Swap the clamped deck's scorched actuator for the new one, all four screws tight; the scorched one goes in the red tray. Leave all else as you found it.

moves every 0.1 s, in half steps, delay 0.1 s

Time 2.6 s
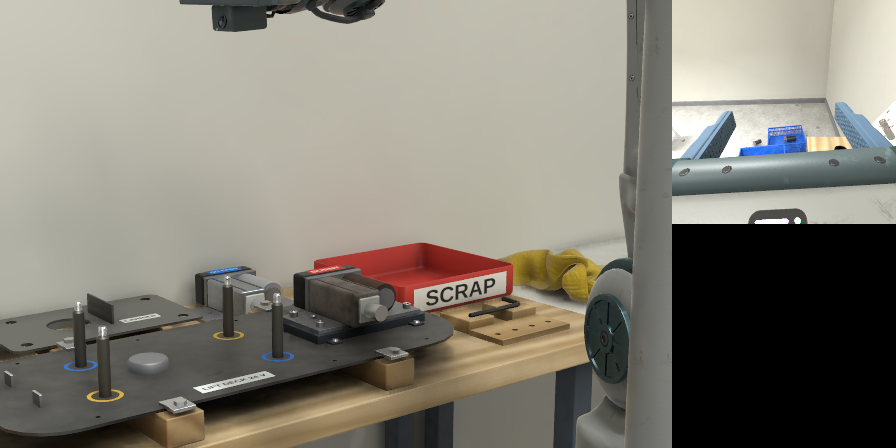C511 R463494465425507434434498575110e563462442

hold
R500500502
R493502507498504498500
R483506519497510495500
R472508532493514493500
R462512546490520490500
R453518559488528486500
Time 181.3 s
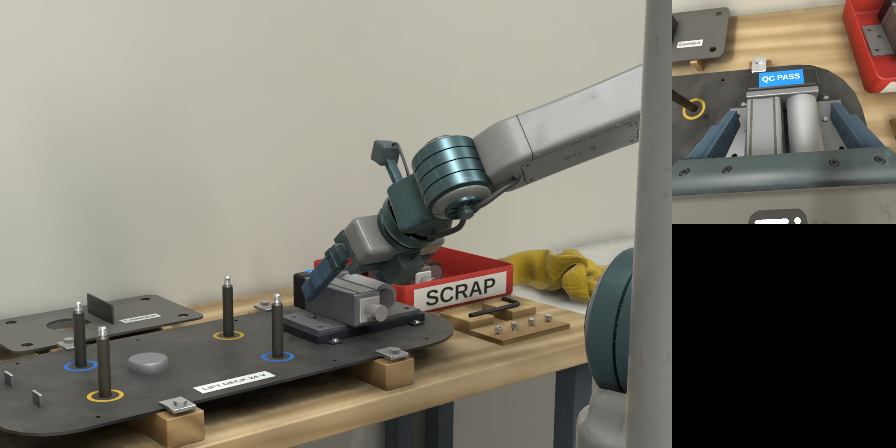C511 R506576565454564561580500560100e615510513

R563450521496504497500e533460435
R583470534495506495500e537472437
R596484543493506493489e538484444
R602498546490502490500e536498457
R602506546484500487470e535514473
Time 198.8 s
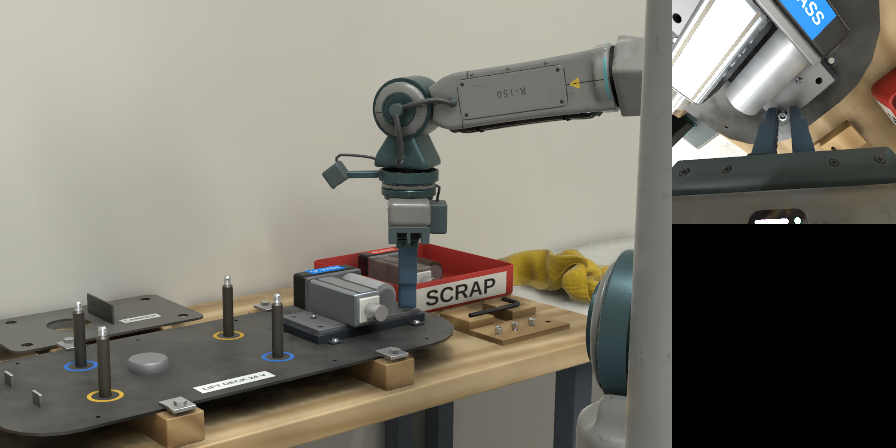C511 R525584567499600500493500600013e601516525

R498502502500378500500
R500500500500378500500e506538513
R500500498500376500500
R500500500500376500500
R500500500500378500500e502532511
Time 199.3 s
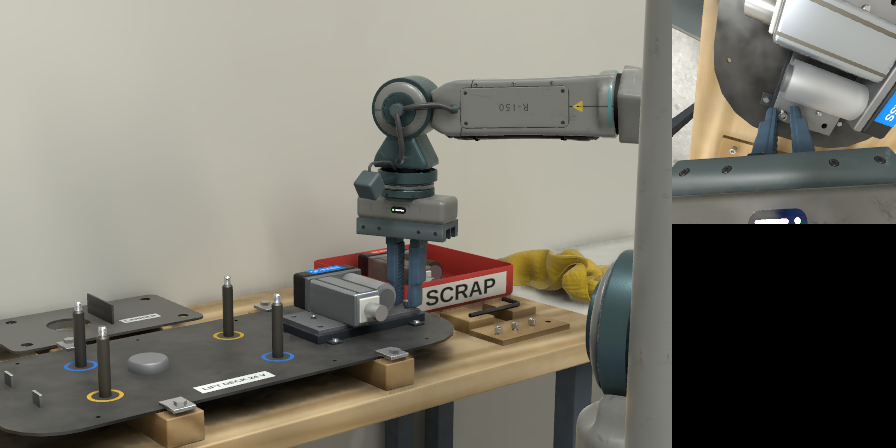C511 R524584567500600500407500537013e604526528

R498500500500378500500
R500502500500378500500e500532510
R500500500500394500487
R500500500500476500500
R500500500500566500500e499484496
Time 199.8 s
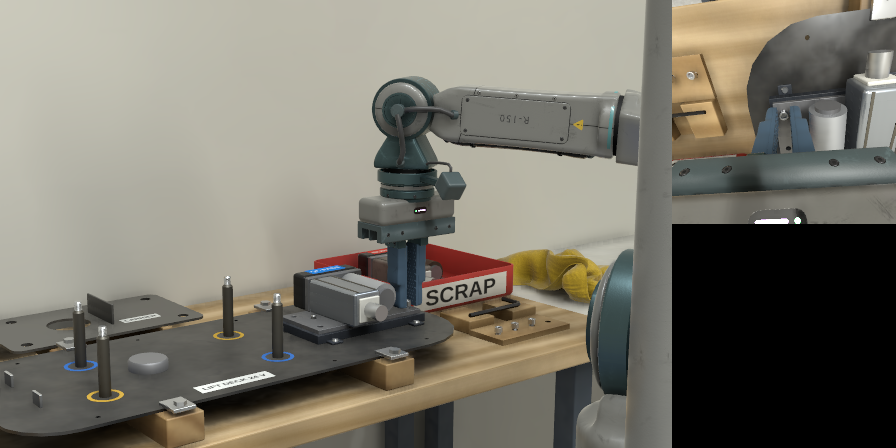C511 R524584567500600500423500436013e604534531

R500500500500614500500
R500500500500622500500e497474493
R500500500500622498500
R500500500500624500500
R498500500500624500500e496468489
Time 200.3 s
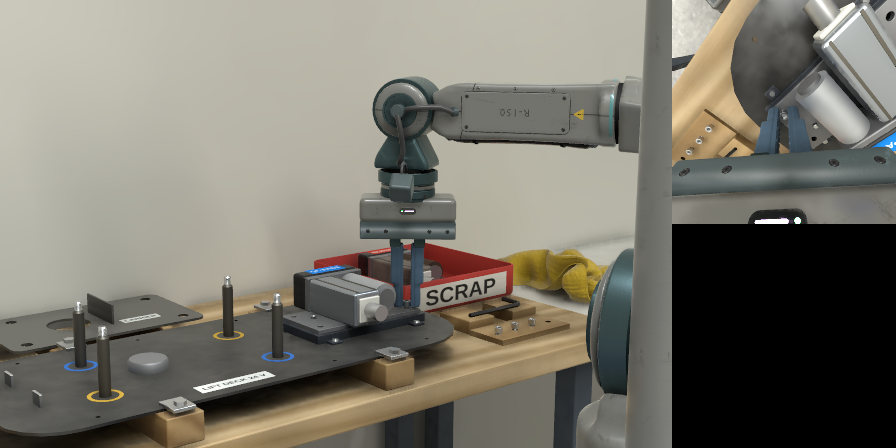C511 R524584567500600500401500517009e604528529

R498500500500624500500
R498498500500622500500
R498498500500622500500e490466488
R498498500500624500500
R498498502500624500500
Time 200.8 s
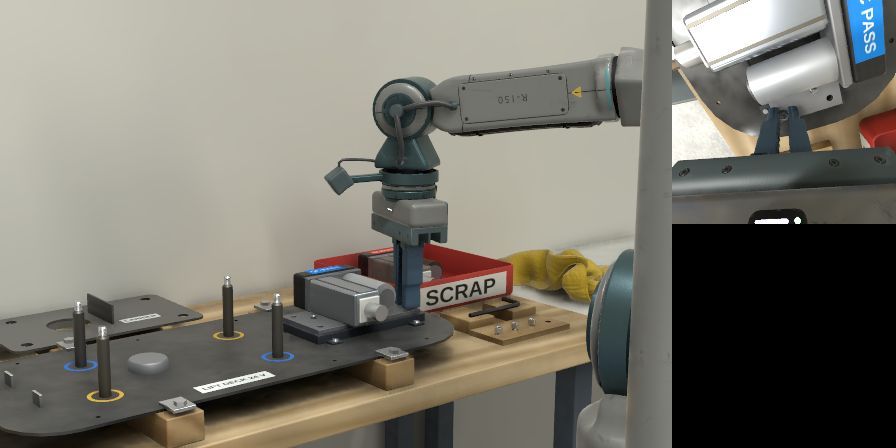C511 R525584567500600500473500596009e602518526

R498498502500622498500e484460485
R498498502500622498500
R498498502502624500500
R498498502502624500500e481458481
R500498502502622500500
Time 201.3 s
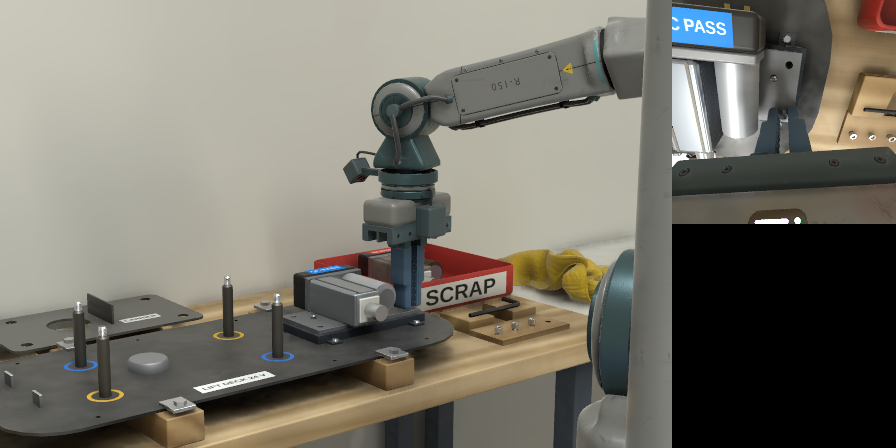C511 R524584566500600499575500566009e597508522

R500498502500622498500
R500498502500624498500e469460480
R500498502500624498500
R500498502502622500500
R500498502502622498500
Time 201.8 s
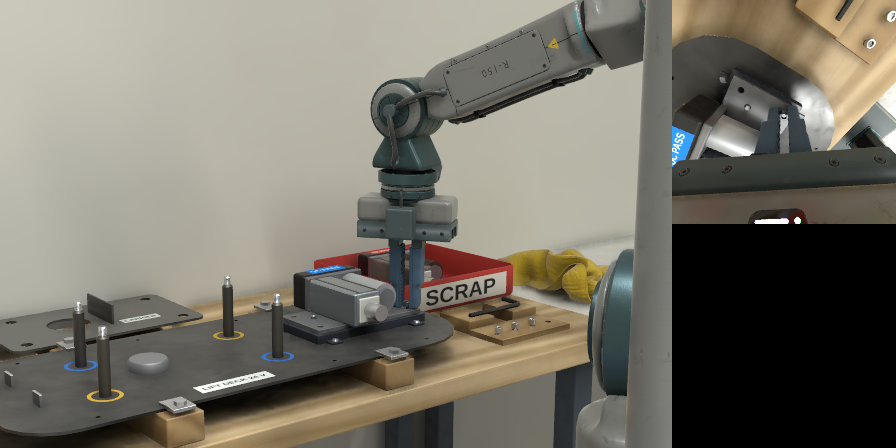C511 R524584566500600499592500460009e590497517

R500498502500622498500e465468480
R500498502500624500500
R500498502500622500500
R502496502500614498500
R502496502500572500500
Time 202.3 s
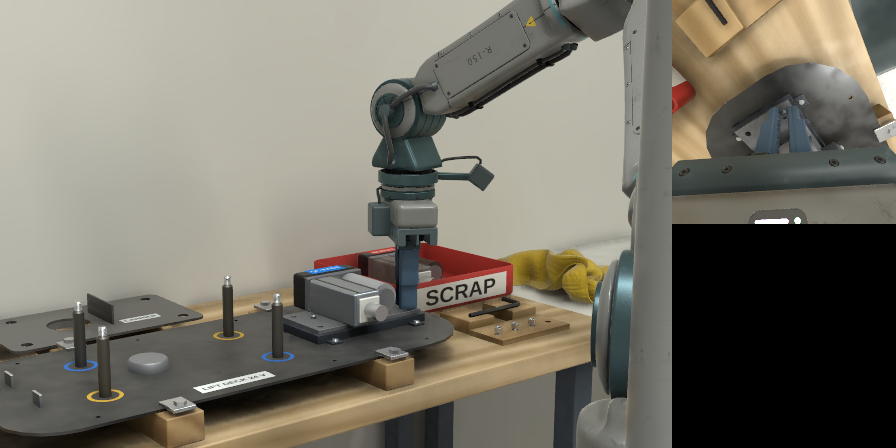C511 R524585566500600500504500400009e581488511

R502496500500528500500
hold
hold
hold
hold
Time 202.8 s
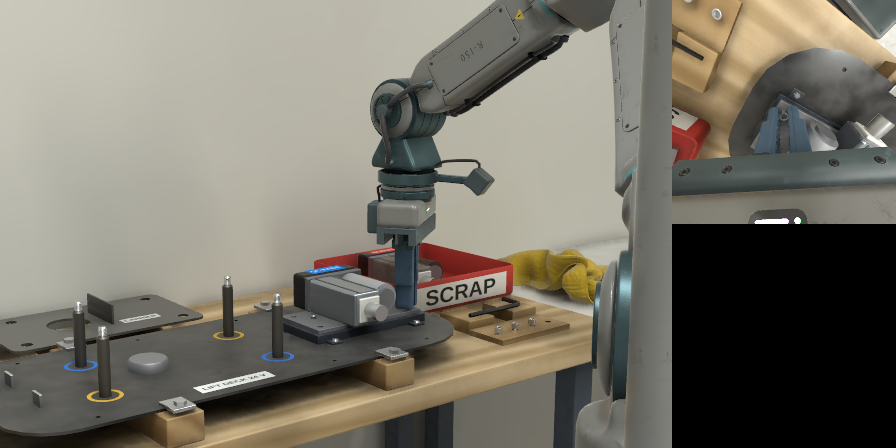C511 R524585567500600500472500404009e577486509

R502496500500450500510e519512509
R502498500500400500504
R502500500500378500500
R498502500500378500500e539532523
R498500500500378500500
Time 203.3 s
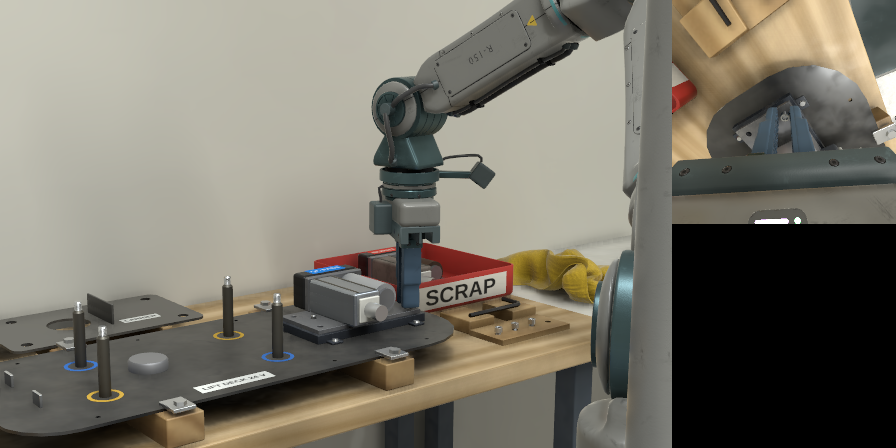C511 R524584567500600500529500404013e583490512

R500500500500378500500
R500500500500376500500e535538520
R500502498500376500500
R500502500500378502500
R498500500500378502500e531542521
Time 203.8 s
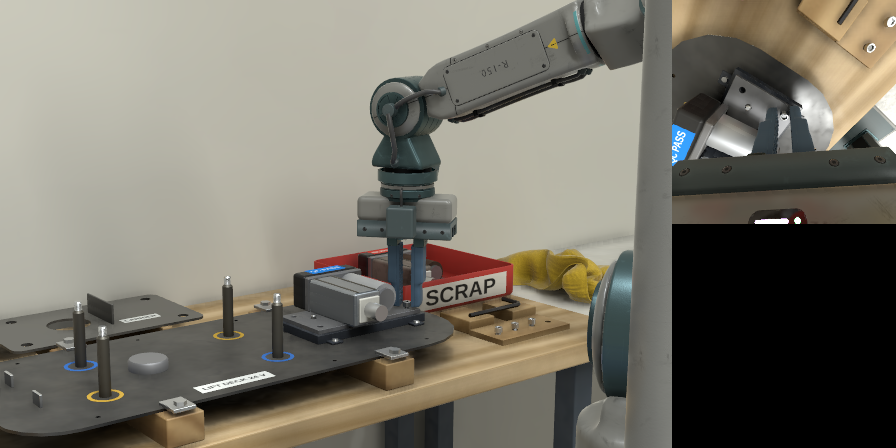C511 R524584567500600500599500485013e592500518

R500500500500378500500
R502502500500378500500
R498502500500376500500e521544520
R498500500500376500500
R500500500500378502500
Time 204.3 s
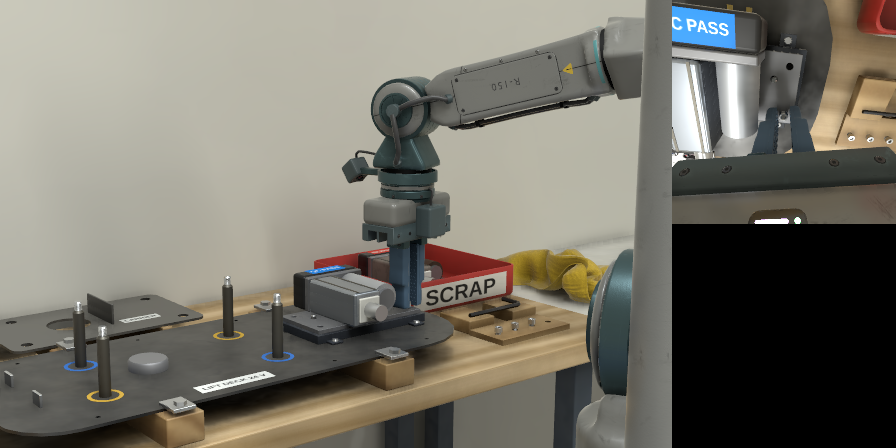C511 R524584567500600500557500582013e599510523

R500500498500378502500e518544515
R500502500500378500500
R500502500500376500500
R498500500500376500500e508538514
R500500500500378500500
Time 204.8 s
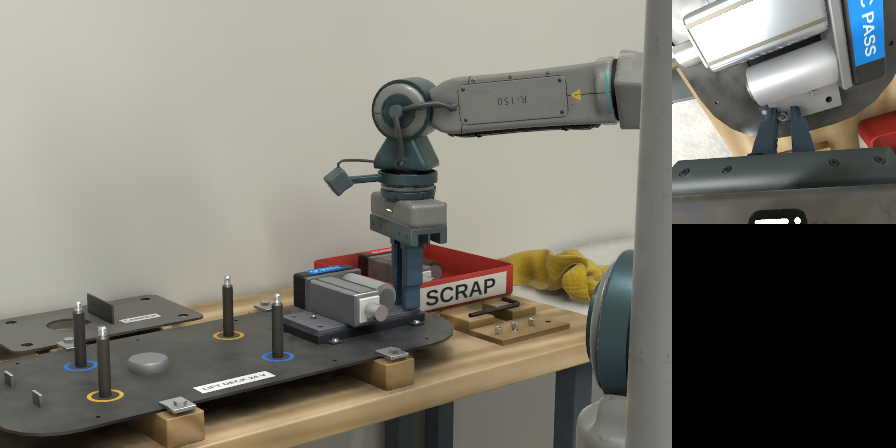C511 R524584567500600500450500587013e602521527

R500500500500378500500
R500500500500376500500e504534511
R500500500500376500500
R500500500500378500500e500532510
R500500500500378500500
